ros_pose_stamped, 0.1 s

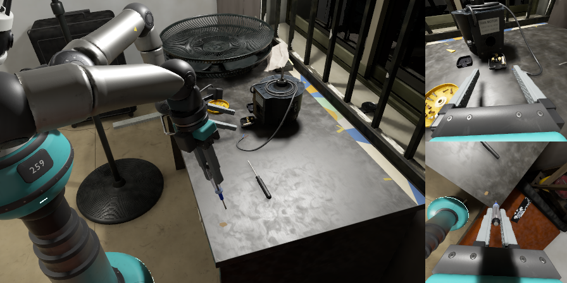R 370 188 197, 24 5 -97, 95 -21 22, 16. L 210 577 34, 81 48 -34, 51 -86 2, 79. Camera 635 -219 698, -41 65 -64, 87 50 -6
right_pose: {position: {x: 0.3701, y: 0.1883, z: 0.1971}, orientation: {x: 0.769, y: 0.627, z: 0.108, w: 0.055}}
right_gripper: {position: 0.0165}
left_pose: {position: {x: 0.2098, y: 0.5771, z: 0.0338}, orientation: {x: -0.788, y: -0.221, z: -0.556, w: 0.146}}
left_gripper: {position: 0.0794}

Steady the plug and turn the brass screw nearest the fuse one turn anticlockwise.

right_pose: {position: {x: 0.3704, y: 0.1883, z: 0.1977}, orientation: {x: 0.770, y: 0.627, z: 0.108, w: 0.055}}
right_gripper: {position: 0.0000}
left_pose: {position: {x: 0.2094, y: 0.5773, z: 0.0337}, orientation: {x: -0.787, y: -0.221, z: -0.557, w: 0.146}}
